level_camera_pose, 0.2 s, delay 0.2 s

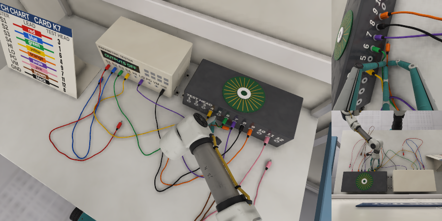R 184 710 289, 54 70 46, -54 71 -46, 6, tips 0 -9 199, 8 4 199, -10 2 199. Base. Camera 724, 0 89 45, 100 0 0
R546678322554570546446571454006t500500500i500500500m500500500 B500500500

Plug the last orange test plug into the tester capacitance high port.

R545678320554571546446571454000t500507500i495497500m508500500
